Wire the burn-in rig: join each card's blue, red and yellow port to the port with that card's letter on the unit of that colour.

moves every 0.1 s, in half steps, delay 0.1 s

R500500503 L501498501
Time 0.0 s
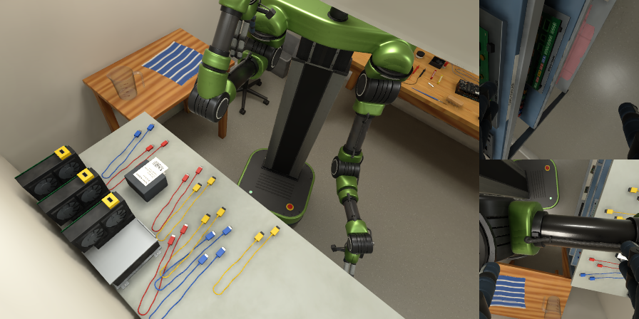C557 R514640458500600500462500407126t500425646i512574647m488574647e487660409 L632810317498588452537545581126t500575645i512426647m488426647e634759415

R504498501506502494500 L504500507500498503500
R513498499516504484500 L510500516499494504500
R525494492530508467500 L517500528497486511500
R538488484545514449500 L524496535496478521500
R547480470559520432500 L525490534492468531500
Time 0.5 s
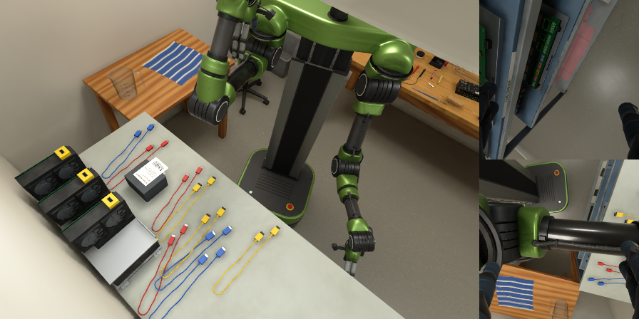C557 R516640458509599509461512409126t500425646i512574647m488574647e487664408 L634810319497587451533547582126t500575645i512426647m488426647e635760417

R551470455565524421500 L521482527490462538500
R548464438568526415500 L516472516489456542500
R544458422568528412500 L510462507490454544500
R538456408568532412500 L510454501490454547500
R531456395568532412500 L510446499491454548500
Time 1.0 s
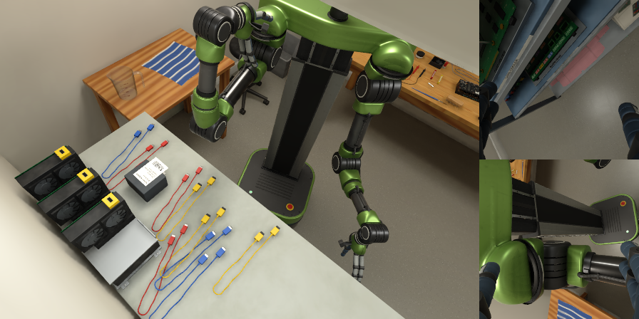C557 R526633448558570541469566432126t500425646i512574647m488574647e486688410 L637806322490582444498556583126t500575645i512426647m488426647e638762424

R524460383568536412500 L510438496491456548500
R518466371569538411500 L510430496493456549500
R513476363568540412500 L511424497493458549500
R507484360565540415500 L513418499493458552500
R503496361564540419500 L513410501494460554500
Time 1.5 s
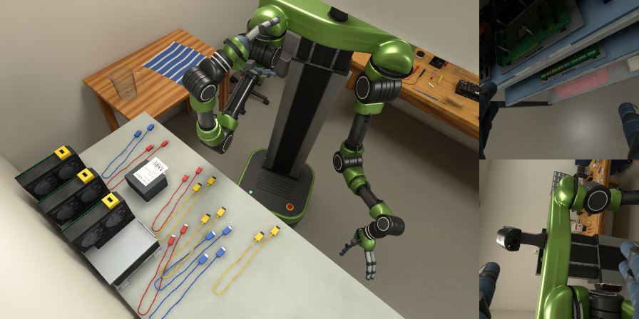C557 R531625425591506541506596473126t500425646i512574647m488574647e493718419 L639794321482575436457553574126t500575645i512426647m488426647e641763427

R500506364562540424500 L513402501494462554500
R497520370562540426500 L514392506496466555500
R496530374562542432500 L516384507496468558500
R493542383564542436500 L517374514497472559500
R493552388565542438500 L517366517497474559500
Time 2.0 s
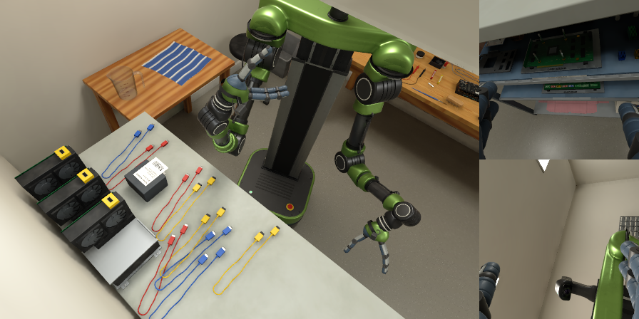C557 R531625399586450508550587504126t500425646i512574647m488574647e508741433 L641775321474565429425533558126t500575645i512426647m488426647e643763428

R492564398566542442500 L516360524497480559500
R489576407566542445500 L513356530497484559500
R487588417568542449500 L510354538497490557500
R484602422574542452500 L507354544497494554500
R483614432575542456500 L504354552499500549500
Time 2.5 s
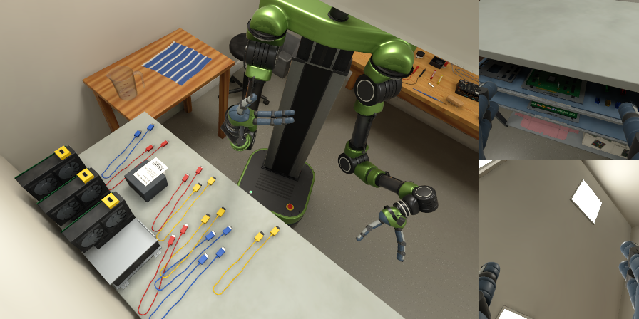C557 R528639377556430456582554518126t500425646i512574647m488574647e525758454 L644745327459550424412499547126t500575645i512426647m488426647e648762427

R482622442576540460500 L503358559497504545500
R482628453574538466500 L501362569499510541500
R482632462574536469500 L500366576499514538500
R480636469574534472500 L497372585499518533500
R479640473574534475500 L494378593500522528500
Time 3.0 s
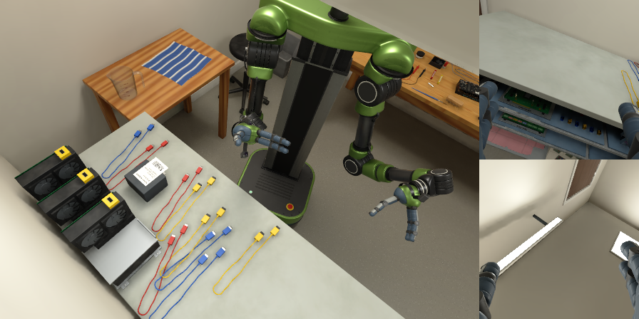C557 R525661367528449419595527515126t500425646i512574647m488574647e532762466 L644722338445538425416477550126t500575645i512426647m488426647e652761425

R477644477574534477500 L491386602500524523500
R477648483575534479500 L489394610501528518500
R476648487575536479500 L487404612501528513500
R477648492576536480500 L487414609500528508500
R479648496578538479500 L489430593500524503500
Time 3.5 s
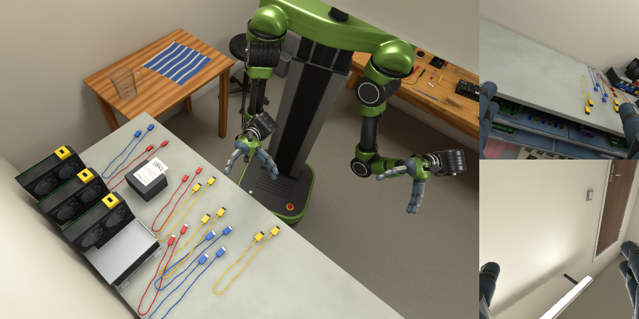C557 R519692361499495400600507499126t500425646i512574647m488574647e535763471 L642699359428530437430466563126t500575645i512426647m488426647e661758421

R480648500581540479500 L490450572500520500500
R487638504578542479500 L493468547
R493624510575542479500 L496484527500508500500
R501604516568540480500
R508586520562536480500
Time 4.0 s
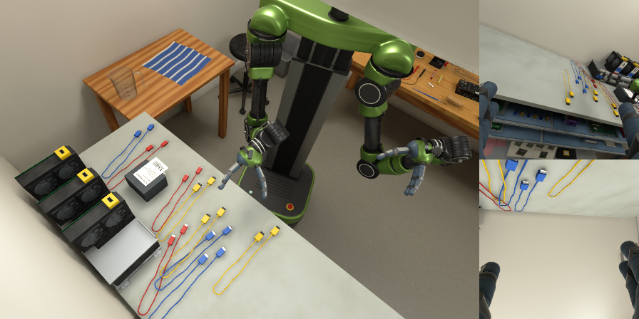C557 R517717361479540411597500477126t500425646i512574647m488574647e538762463 L640693368423530443436466569126t500575645i512426647m488426647e664757419

R510562518548528483500
R508536514
hold
hold
hold
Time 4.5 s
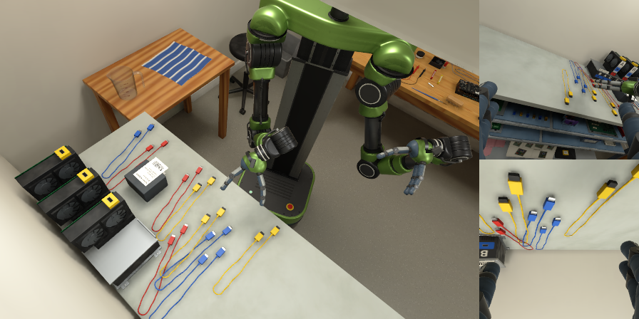C557 R518728364471562427593500463126t500425646i512574647m488574647e541758454 L641693369423529444436466569126t500575645i512426647m488426647e665757419

hold
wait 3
R496498504 L499496504
hold
hold
hold
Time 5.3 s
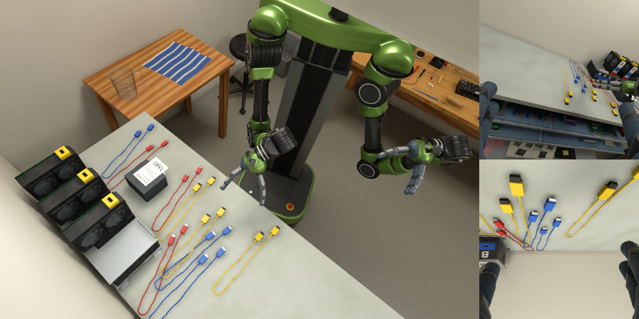C557 R518728364471563428593500463126t500425646i512574647m488574647e541758454 L640693369423529444436466569126t500575645i512426647m488426647e665757419

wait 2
R500500503 L497496503
L497492503
Re499492507 L499488504e500490500
L499484504e499484501
Re497484517 L499478504e497478503
Re497482520 L499476504e499476501
